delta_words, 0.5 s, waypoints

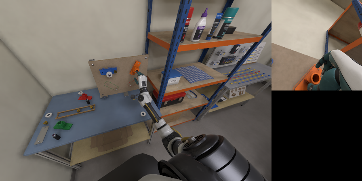R 0 411 640, -41 10 91, 18 -97 19, 29, tips 15 17 125, 15 77 125, 6 43 74, -10 40 66, -21 39 59. Base. Head -30 42. Camera 1544, 0 67 74, 100 0 0

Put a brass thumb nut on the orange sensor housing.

R left 35 down 24 near 22 tipnear 3 ccw 11 tipright 18 close 13t500503500i500496500m500500500r500500501l499500500 B500500500
